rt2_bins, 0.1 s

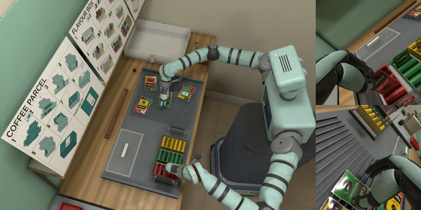R 637 -124 51, -2 -9 -100, 19 98 -10, 53, tips 13 7 104, 18 72 105, 3 72 105. L 588 309 141, -2 -20 -98, -98 18 -2, 0, tips 13 -32 104, 18 -43 105, 4 -44 105. Base. Camera 655 699 1343, 1 -52 -85, -100 -7 2

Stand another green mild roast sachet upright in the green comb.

0 128 128 123 126 129 128 87 128 128 128 128 128 128 128 128 128 128 128 126 126 121 128 255 128 128 128 128 128 128 128 128 128 128 128 128
